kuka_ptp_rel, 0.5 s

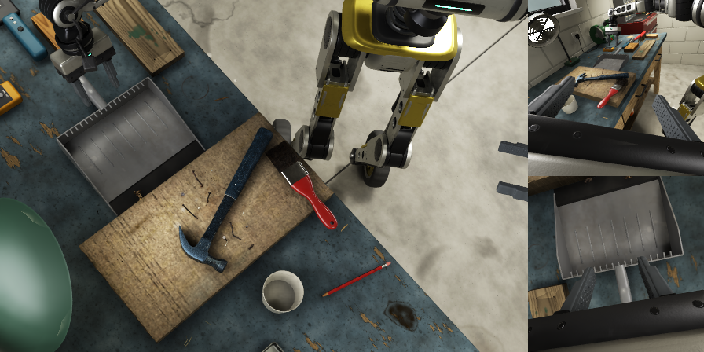R joints 82 98 -89 52 -61 86 -93, 275 -679 125, 29 29 -91, 71 -71 0, 60. L joints 55 39 -31 93 -49 83 -79, 431 93 312, -23 -95 -21, -86 30 -40, 110. Torso joints 441. Camera 888 -465 1330, -36 11 -93, -6 99 14

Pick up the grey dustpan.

R: PTP_REL {A1 -1.46, A2 -2.01, A3 -2.28, A4 -9.12, A5 2.46, A6 1.58, A7 -7.36}
